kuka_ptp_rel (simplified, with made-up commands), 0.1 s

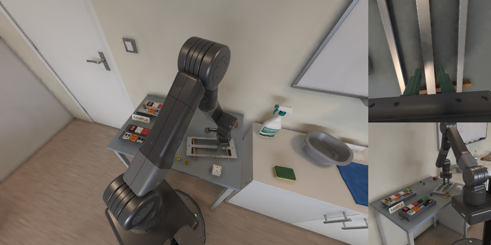R joints 84 54 92 0 34 53, 44 -487 25, 0 0 -100, 68 -73 0, 32. Torso joints 479. Base. Head -43 50. Camera -114 -56 737, 47 -44 -76, -69 -73 0

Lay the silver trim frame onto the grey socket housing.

GRIP(10.9)
